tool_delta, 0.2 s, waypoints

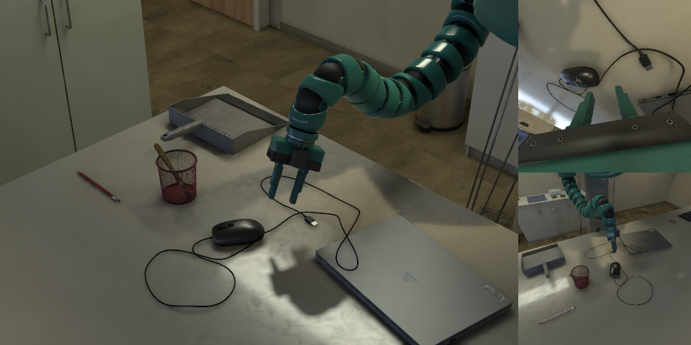R 37 1047 1457, -29 90 -32, 94 34 10, 38. Camera 1136, -1 56 83, 100 1 0

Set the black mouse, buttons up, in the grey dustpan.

R497494503509508463500
